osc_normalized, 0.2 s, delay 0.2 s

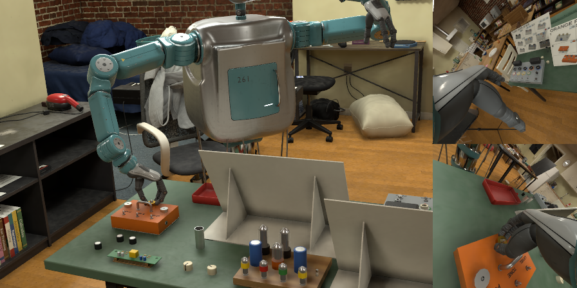R 298 -475 60, 0 0 -100, 25 97 0, 18, tips 18 31 124, 24 62 125, 7 65 125. L 414 315 493, 0 0 -100, -100 0 0, 96, tips 15 12 123, 21 -106 124, 4 -106 125. Base. Camera 1996 -953 807, -88 37 -31, 41 91 -6

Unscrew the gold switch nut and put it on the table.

[0.000, -0.002, 0.000, 0.003, 0.004, 0.596, 0.94, 0.000, 0.000, 0.000, 0.000, 0.000, 0.000, 0.000, 0.000, 0.000, 0.000, 0.000, 0.000, 0.000, 0.000, 0.000, -1.00, 0.000, 0.000, 0.000, 0.000, 0.000, 0.000, 0.000, 0.000, 0.000, 0.000, 0.000, 0.000]
